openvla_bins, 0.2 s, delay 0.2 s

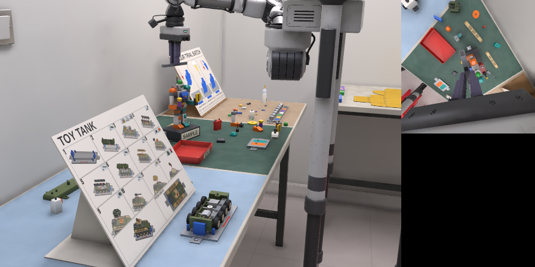R -92 -259 1659, -1 96 28, -70 -21 69, 10. Base. Camera 520, 1 -96 -28

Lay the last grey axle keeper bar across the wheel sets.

134 153 91 128 120 124 17 128 128 128
